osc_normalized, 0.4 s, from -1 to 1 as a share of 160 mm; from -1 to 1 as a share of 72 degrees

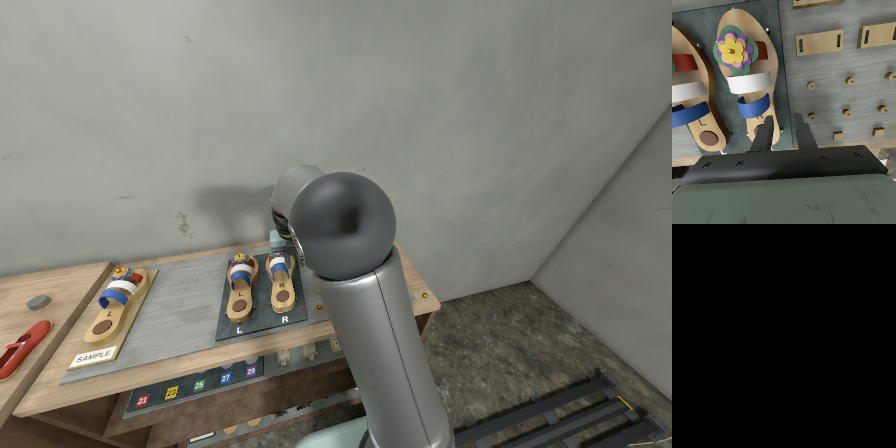R 505 137 118, 1 0 -100, -2 -100 0, 29. Base. Camera 17 129 624, 77 -19 -60, -24 -97 0

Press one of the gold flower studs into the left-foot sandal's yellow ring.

[-0.452, -0.248, -0.174, 0.000, 0.000, 0.019, 0.47, 0.000, 0.000, 0.000]
